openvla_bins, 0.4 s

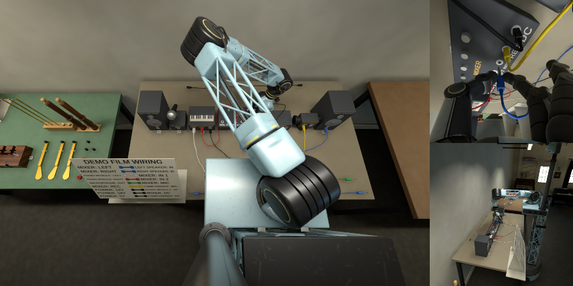R 217 -154 1126, -35 51 79, 33 85 -40, 7, tips 0 -19 175, 30 92 177, 0 12 178, -30 93 177. Base. Head 0 69. Camera 1103, 0 -36 -93

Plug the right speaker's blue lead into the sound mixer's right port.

127 128 129 131 152 119 0 128 135 123 128 128 128 128 117 118 128 128 128 128 128 128 128 128
